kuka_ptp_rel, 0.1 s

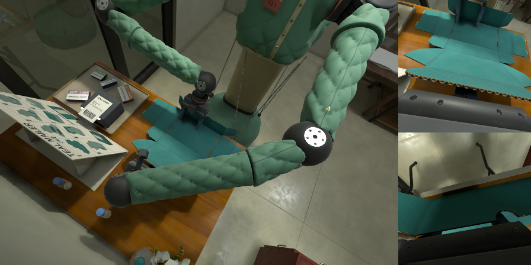R joints 59 47 -93 133 31 -86 91, 547 -124 768, 42 -1 -91, 3 100 0, 80. L joints 80 5 -97 54 117 -103 50, 814 -104 846, -65 0 -76, 1 100 -1, 0. Torso joints 675. Base. Camera 966 65 1565, -44 -14 -89, -51 85 12

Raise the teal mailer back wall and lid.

R: GRIP(80.0)
L: PTP_REL {A1 0.15, A2 -1.03, A3 -0.33, A4 -0.86, A5 -0.20, A6 -0.23, A7 1.50}
L: GRIP(5.0)
